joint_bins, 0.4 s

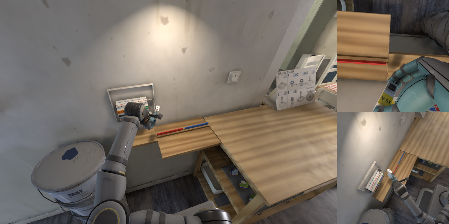R joints -76 81 -110 100 -103 -71 19, 547 45 1062, 73 -62 -29, -10 33 -94, 40, tips 13 13 105, 17 66 105, 3 65 105. Torso joints 542. Base. Head -17 38. Camera 22 135 1526, 75 -23 -62, -29 -96 0

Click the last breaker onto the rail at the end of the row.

112 136 131 151 141 159 68 80 128 128 128 128 128 128 128 128 128 128 128 128 128 128 128
